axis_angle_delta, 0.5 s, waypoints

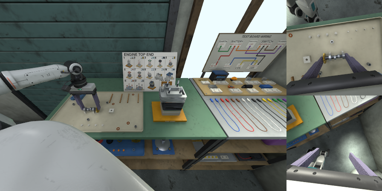R 405 -302 299, 0 0 -100, 0 -100 0, 128. L 286 548 41, -9 -6 -99, -57 82 0, 91. Base. Head 34 42. Camera 139 47 506, 62 42 -67, 56 -83 0

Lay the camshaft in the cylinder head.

right position: -0.1 0.0 0.0
left position: 0.0 0.0 2.5; gripper: 7.7
base: -0.1 0.0 0.0
